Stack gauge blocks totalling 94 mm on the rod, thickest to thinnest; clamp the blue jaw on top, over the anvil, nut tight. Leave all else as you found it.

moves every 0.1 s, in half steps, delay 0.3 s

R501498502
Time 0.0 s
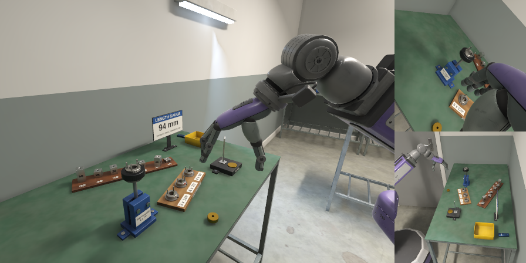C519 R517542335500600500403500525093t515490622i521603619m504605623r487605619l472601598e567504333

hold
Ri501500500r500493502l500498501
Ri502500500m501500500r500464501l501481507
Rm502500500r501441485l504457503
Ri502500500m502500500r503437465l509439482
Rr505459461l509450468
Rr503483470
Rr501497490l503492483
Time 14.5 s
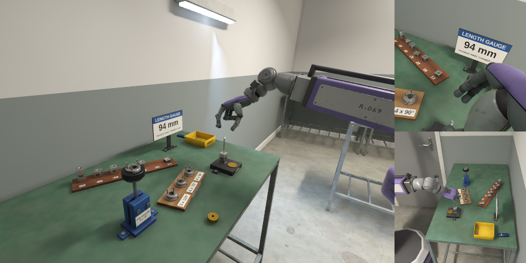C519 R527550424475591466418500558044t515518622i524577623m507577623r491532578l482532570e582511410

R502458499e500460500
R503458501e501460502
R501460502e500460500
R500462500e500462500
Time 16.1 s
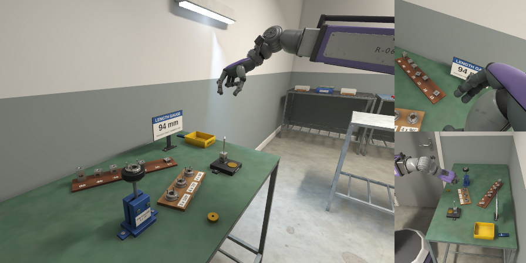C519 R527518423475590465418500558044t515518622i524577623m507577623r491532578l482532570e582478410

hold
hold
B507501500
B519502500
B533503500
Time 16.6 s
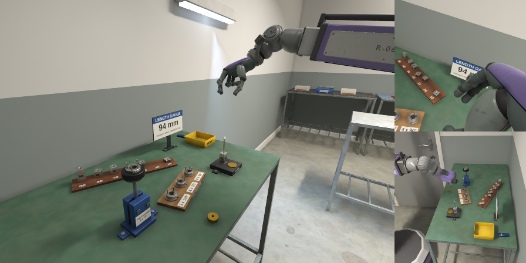C519 R527518423475590465418500558044t515518622i524577623m507577623r491532578l482532570e582478410

B544504500
B551505500
R498500501 B554505500
B551505500
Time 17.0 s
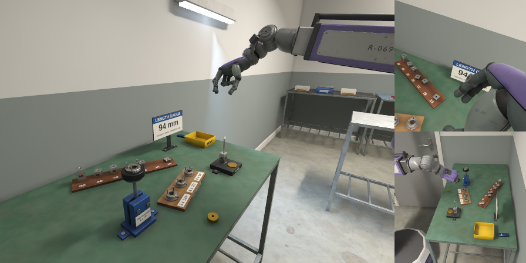C519 R518518425475590466418499558044t515518622i524577623m507577623r491532578l482532570e570478412

B545504499
B534503499
B521502500
hold
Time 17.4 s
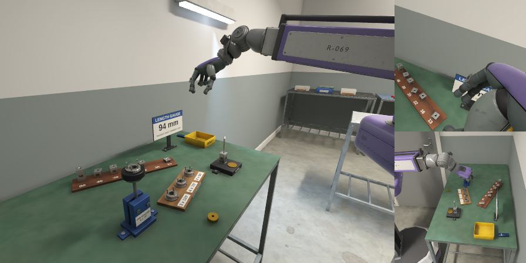C519 R498518428475591465418500558044t515518622i524577623m507577623r491532578l482532570e553478414

hold
hold
hold
hold
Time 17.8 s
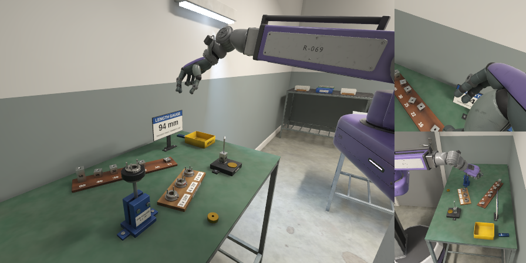C519 R488518430475591465418500558044t515518622i524577623m507577623r491532578l482532570e544478416

hold
hold
R474516489502504499500
R445534476505508497500
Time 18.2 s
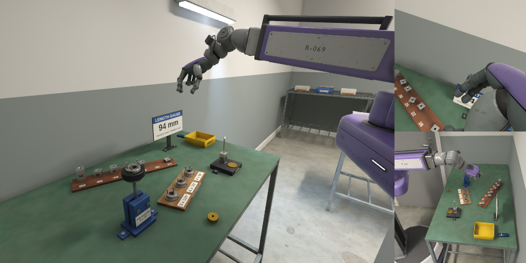C519 R489518430475591466418500558044t515518622i524577623m507577623r491532578l482532570e543478416

R423548467508514494500
R417552464509520491500
R411554462509522491500
R411552462512522492500
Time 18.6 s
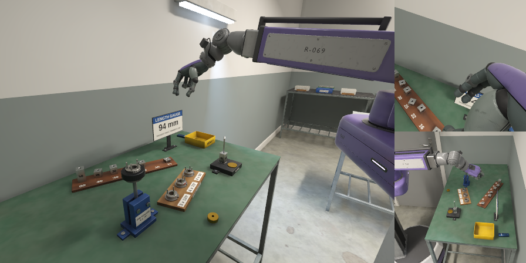C519 R484521428475591468420500560044t515518622i524577623m507577623r491532578l482532570e539480413

R411554462512522492500
R411554462509522491500
R412556464508522489500
R412556464510522488500
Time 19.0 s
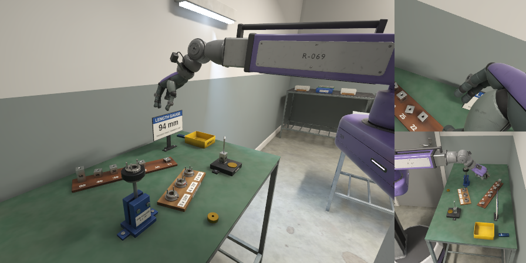C519 R465533420477595477430500571044t515518622i524577623m507577623r491532578l482532570e520488401

R413558466508522489500
R413560466508522489500
R415560465508522489500
R415562465508522489500
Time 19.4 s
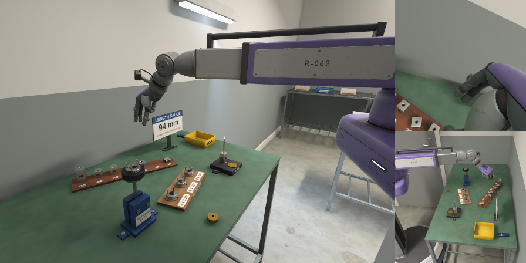C519 R445547412483598488443500582044t515518622i524577623m507577623r491532578l482532570e493499387

R418562467505522488500
R421568468505522488500
R430572473505520488500
R441576476504520489500
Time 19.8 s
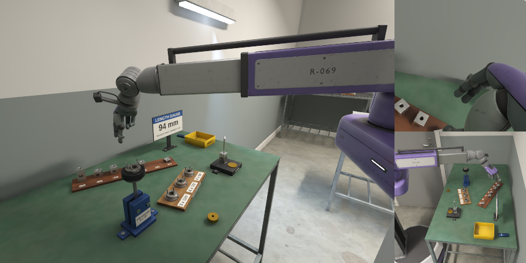C519 R429559406489599495456500590044t515518622i524577623m507577623r491532578l482532570e474507379

R461568484503516492500
R480556492502510495500
R495530498
R500510500
